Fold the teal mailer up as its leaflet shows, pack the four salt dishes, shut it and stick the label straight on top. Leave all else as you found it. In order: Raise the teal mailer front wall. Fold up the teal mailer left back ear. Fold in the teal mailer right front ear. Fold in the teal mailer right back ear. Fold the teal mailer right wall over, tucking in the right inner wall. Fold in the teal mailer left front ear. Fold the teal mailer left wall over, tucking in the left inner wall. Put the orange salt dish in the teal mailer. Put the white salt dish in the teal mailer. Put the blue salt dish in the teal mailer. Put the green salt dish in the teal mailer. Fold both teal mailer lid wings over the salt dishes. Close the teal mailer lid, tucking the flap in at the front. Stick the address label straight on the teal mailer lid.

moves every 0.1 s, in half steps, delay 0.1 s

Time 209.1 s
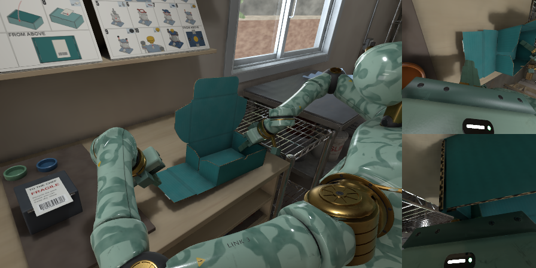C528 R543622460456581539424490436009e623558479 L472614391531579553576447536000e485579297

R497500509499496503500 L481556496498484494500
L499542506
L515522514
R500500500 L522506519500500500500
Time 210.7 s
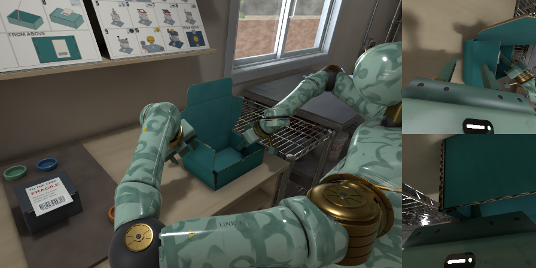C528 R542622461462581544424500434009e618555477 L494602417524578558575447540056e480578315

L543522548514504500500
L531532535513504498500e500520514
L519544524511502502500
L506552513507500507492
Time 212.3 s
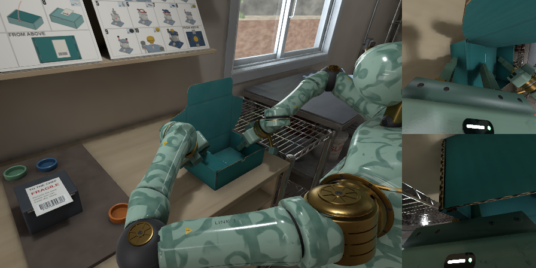C528 R542622461462581544424501435009e618555477 L501614426523573565577445534054e480585319

L500514500495498506500
L501516502495496506500
L501516502496496508500
L502514499496498508500
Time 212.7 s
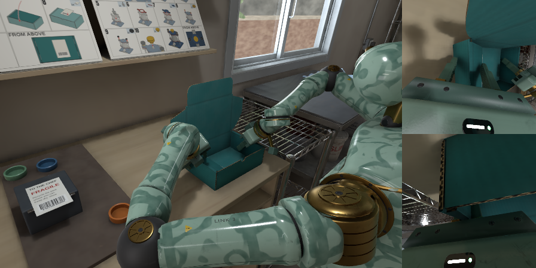C528 R542622461462581544424501435009e618555477 L501617426518575563578450537053e480585320

L502510499497498507500
hold
hold
L499508496489492512496
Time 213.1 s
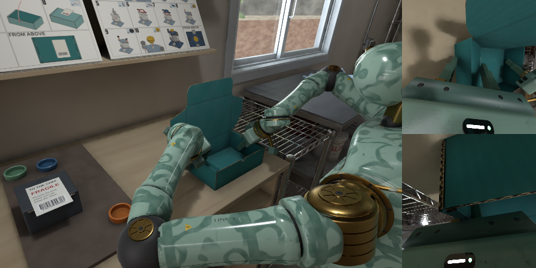C528 R542622461462581544424501435009e618555477 L501618426516576563579452538053e480585320

L499512491477486523490
L499512491475482527500
L497514492473480531491
L499516491465476538500
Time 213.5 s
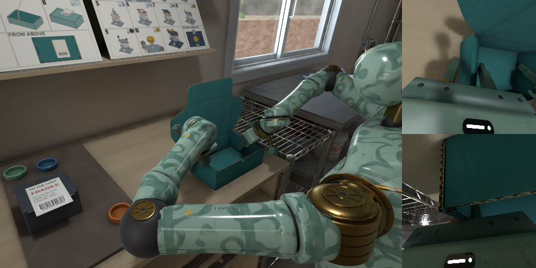C528 R542622461462581544424501435009e618555477 L501621424492587549580476555035e480580329

L499516491462474540485
L493510490481486522500
L487510487500502500490
L488508489504506495490
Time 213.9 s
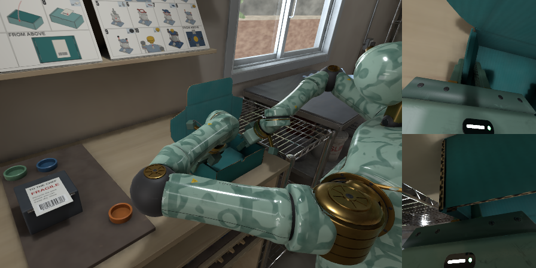C528 R542622461462581544424500434009e618555477 L500621423474590536576496565022e480575339

L492506496503502501490
L494502495499500503490
L490500492497500502491
L490500492491496508492
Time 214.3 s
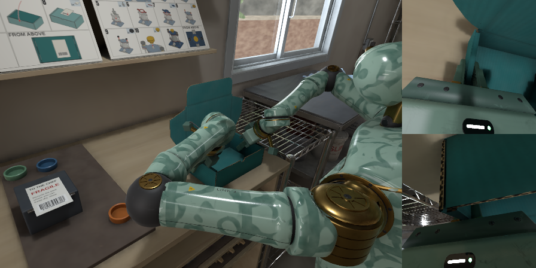C528 R542622461462581544425500434009e618555477 L499621422475589538577494564014e480576336

L491502494487492516493
L494502495491494511494
L495502496495498503495
L493502497497498502495
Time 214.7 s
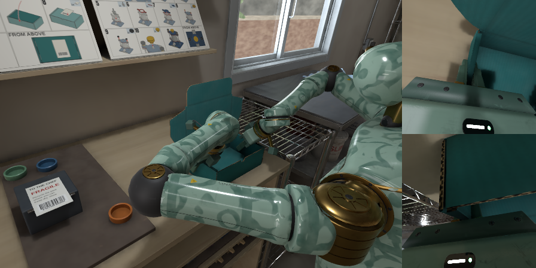C528 R542622461462581544425500434009e618555477 L499621422469589533575502566009e481574340

L495502496497498502495
R504500502500502500508 L495502496498498504508
R507500500502502499500 L499504498505498507500
R509500499 L501508502511500509500
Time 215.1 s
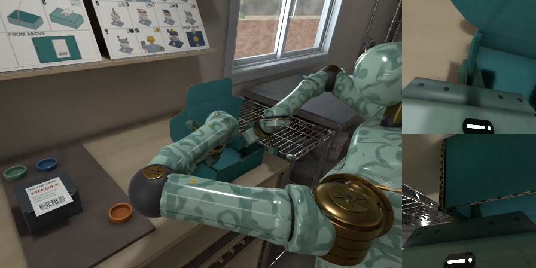C528 R542622461462581544424500435009e618555477 L499621422469589534575501566009e481574340

R506504498502500499500 L501512502517500515500
R503506501501498502500 L500514500518500516500
R502508499 L502518499511500509500
R503510501 L502520499
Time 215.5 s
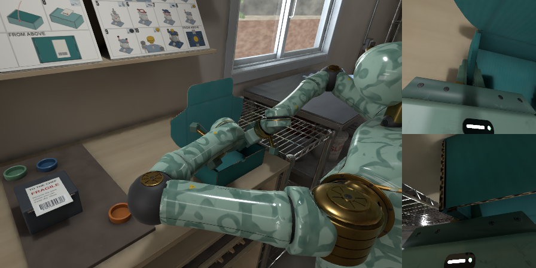C528 R542622460462581544425500434009e619555477 L499622422461581543576501565009e480577338

R503514501 L502520499502500499500
R503518501 L502520499
R503522501 L500524500
R503524501 L500524500501500502500
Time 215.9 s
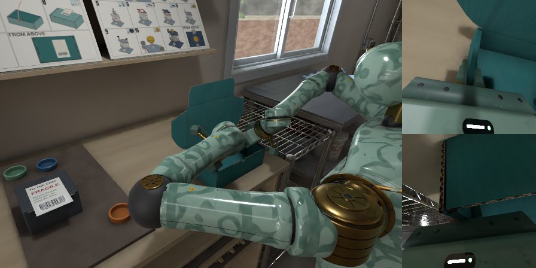C528 R543623460462582543424500434010e618555477 L499623422462582543576500566010e480578337

R501524502 L500526500
R502524503506502501514 L499526498501498504514
R503524505509504499512 L497524499500496507512
R503522505511504498500 L497524499500494507500
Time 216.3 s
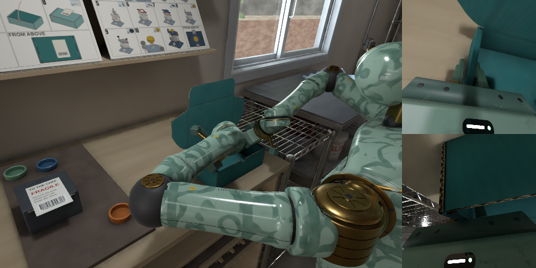C528 R543623460465583544424501435021e617555476 L499623421461582541575503566021e481577339

hold
R501520504 L498522501502498506500
hold
hold
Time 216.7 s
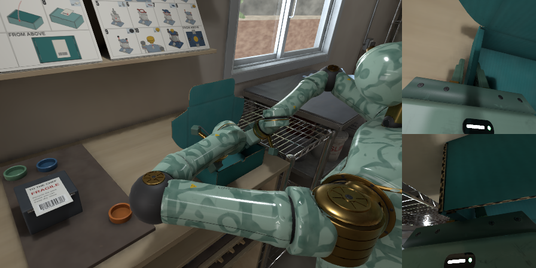C528 R543623460466583544423503436021e617555476 L499623421460583539574504567022e481577339

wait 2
R499502498505500507496 L504488499507502500508
R498488494502496511500 L508452494507506495518
R498484494 L510420490504504495500
R501488497505500507482 L513412487495502493510
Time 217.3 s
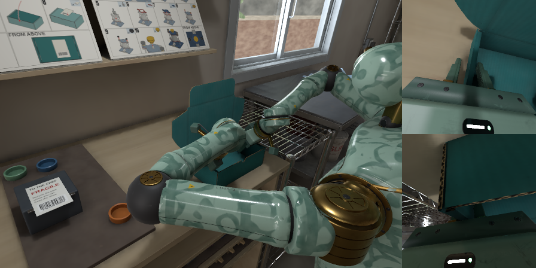C528 R543622460463582543424500435017e619554477 L500617420463583541576501565040e480572337

L512420489490500490500
L505432489488500489516
L482450471489500491500
R506498501 L464468454493500493505
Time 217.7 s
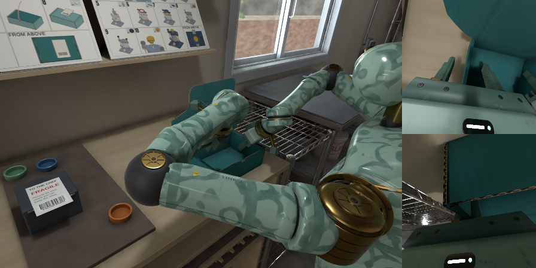C528 R543621460462581544424500435009e618554476 L501600417469588535576501565066e481561334

R526486514 L472482466497500495500
R549472529500498500500 L491492487498500497505
R567480541 L503496501
R574494544 L501496502497500499504
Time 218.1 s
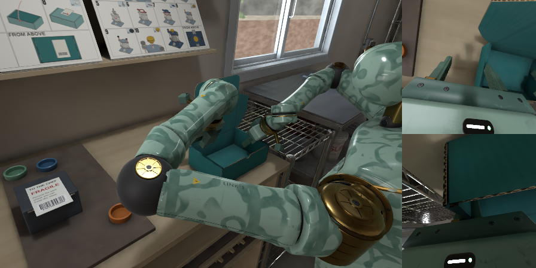C528 R551617464461581544425500434009e631552480 L496597412472590533576500565076e481561329

R574500544500500500500
R567500541500498500500 L500496500
R543500524
L502500499
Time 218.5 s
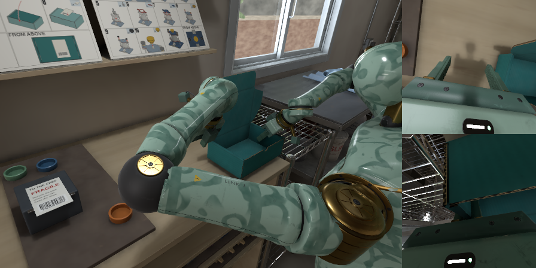C528 R566617473460581543426500433009e649554482 L496596412472591532576500565080e481560330

hold
hold
hold
B502504500
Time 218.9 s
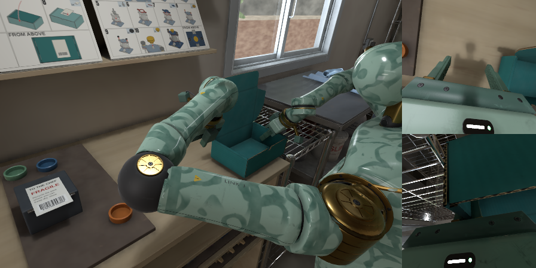C528 R566617473461581544426500433009e649553482 L496596412473591532576500565080e481560330

B505511500
B509518499
B513525499
B515531499
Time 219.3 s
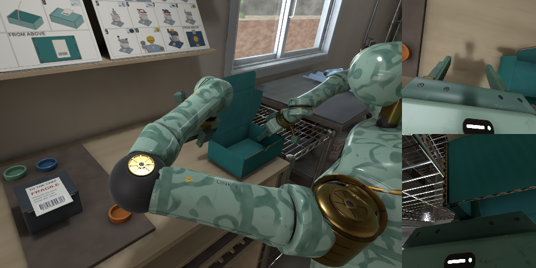C528 R560617471461581544426500433009e641553480 L490596410472591532576500565080e472560328

B517536499
B520540498
B521541498
B521543499
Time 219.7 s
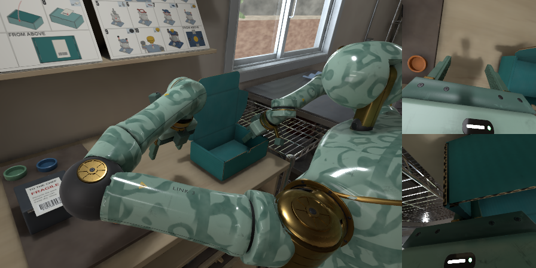C528 R543617467461581544425500434009e623553474 L472596406473591532576500564080e454560323

B521543499
L501498497 B520541498
B519537498
B517533499
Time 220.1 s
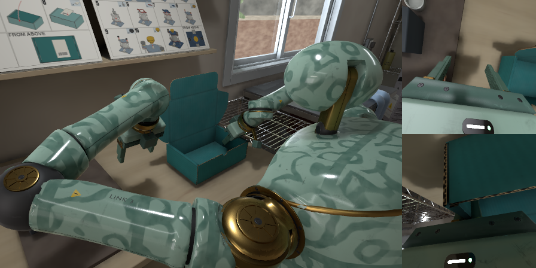C528 R524617461461581544425500434009e604553469 L452596401473591532577500564080e435560318

B513527499
B510521499
B506513500
B503506500
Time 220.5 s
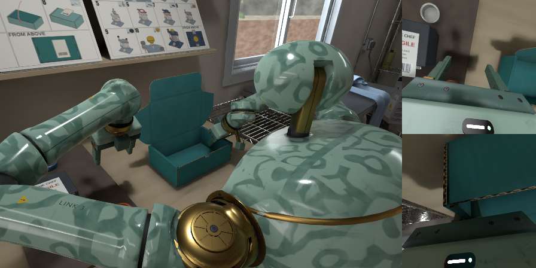C528 R512617458462581544425500434009e595553466 L441596398473591532577500564080e424560316

hold
hold
hold
R502508499
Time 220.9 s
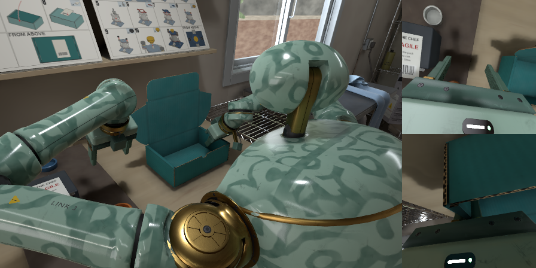C528 R511617458461581544425500434009e594553466 L440596398473591532577500564080e424560316

R502518499
R500518500
R499512498500500500521
hold
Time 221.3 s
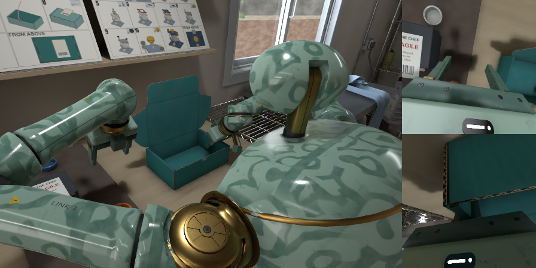C528 R511621458462581544425500434009e593555466 L440596398473591532577500564080e424560316

hold
hold
R502490499499500498506 L502500496500498500500
R504450488494500495500 L509506484499492498500
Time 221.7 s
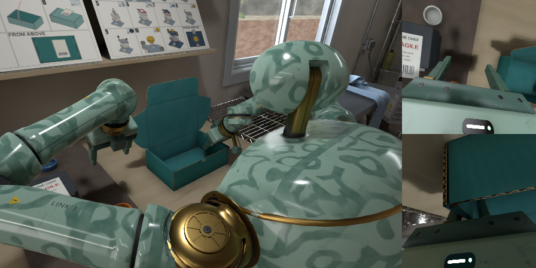C528 R511621458462581544425500434036e593555466 L440596398473591532577500564080e424560316

R508408483484502491500 L515514473498484497500
R522402500467514498500 L519516468497480495500
R536418524451530509500 L519518468497480495500
R543442546441540521500 L519518470497480495500
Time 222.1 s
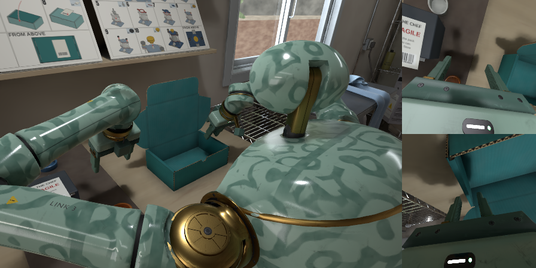C528 R515603457465588531420490441036e604550464 L443599392472592527568499573080e424558314

R543460553439548525500 L517516469497480495500
R533472552440556519500 L519516468495480493500
R521478549442560511500 L519518468495480493500
R510482544442560501500 L516518467497480495500
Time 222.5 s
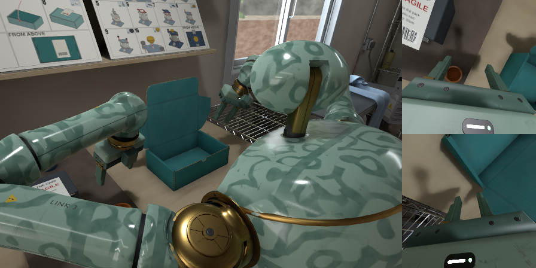C528 R523595468458590505410458487036e617558462 L447603385472594521556499583080e425557312

R502486538443560491500 L519518468497480495500
R493488532445560484500 L519518468497480495500
R489492530446560481500 L519518468497480495500
R488492528445560480500e451488509 L519518468495480493500
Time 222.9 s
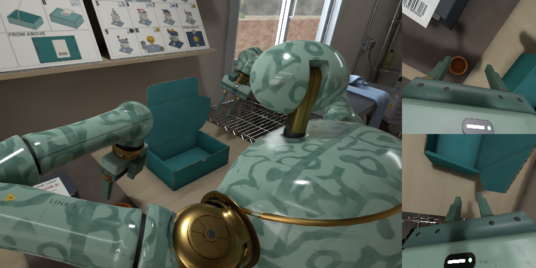C528 R523592477462591483415473546036e610557465 L451608378472595514543499591080e425555310

R488490525450556481500 L519516470497482495500
R492492513470534489500 L511508480498488497500
R498498504 L504502492
R500498500500500500500
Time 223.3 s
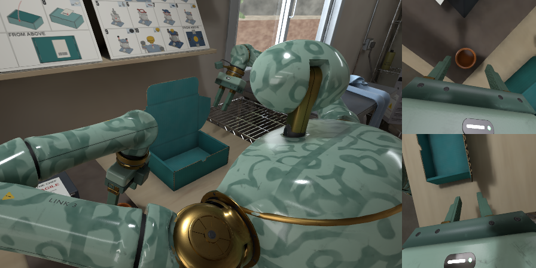C528 R521590481464587468434500575036e603556466 L454610373474596509532500595080e425554309

hold
L499504498
L489530495
L482554491
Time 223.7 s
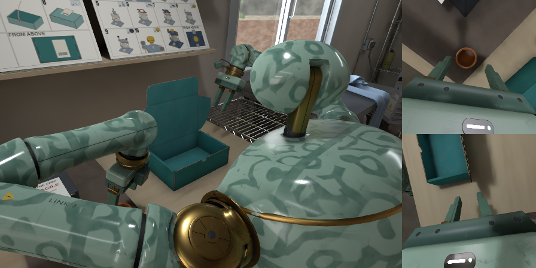C528 R521590481464587468434500575036e603556466 L454612372474596509532500595080e425556309

L486552493
L496534498500500500492
L502518499
L502506499
